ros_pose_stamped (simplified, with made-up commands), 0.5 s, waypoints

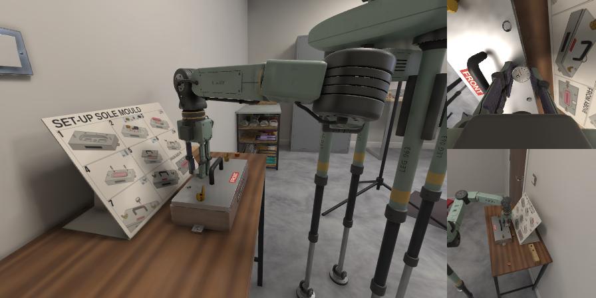R 668 -124 881, 0 0 -100, 58 -81 0, 34. Base. Camera 826 409 1109, -40 -87 -29, -90 43 -4
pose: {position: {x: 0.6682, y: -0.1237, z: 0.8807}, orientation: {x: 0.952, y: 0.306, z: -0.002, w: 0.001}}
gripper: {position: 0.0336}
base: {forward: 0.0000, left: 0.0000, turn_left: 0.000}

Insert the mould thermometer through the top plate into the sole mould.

pose: {position: {x: 0.6682, y: -0.1238, z: 0.8807}, orientation: {x: 0.952, y: 0.306, z: -0.001, w: 0.002}}
gripper: {position: 0.0448}
base: {forward: -0.0001, left: -0.0001, turn_left: 0.000}
